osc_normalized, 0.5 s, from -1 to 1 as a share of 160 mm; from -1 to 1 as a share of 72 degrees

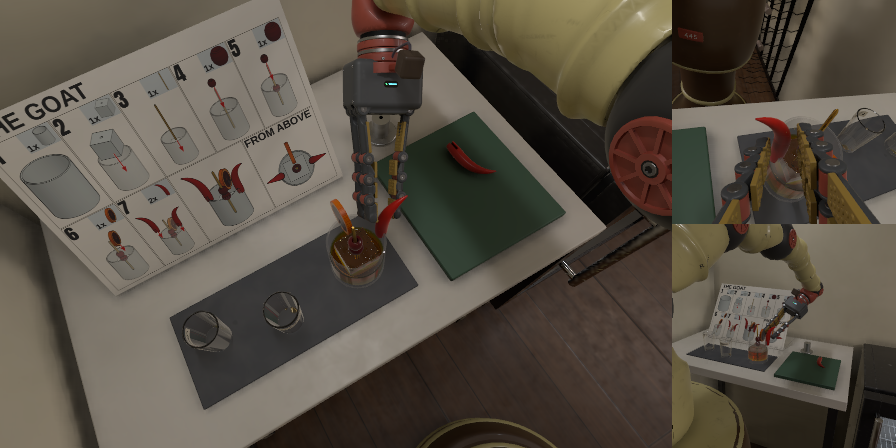R 605 195 117, -78 20 -60, 1 95 30, 26. Camera 366 274 610, 41 -3 -91, -21 -97 -7

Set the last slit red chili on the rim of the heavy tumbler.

[0.098, -0.027, 0.160, 0.000, 0.000, 0.000, 0.61]
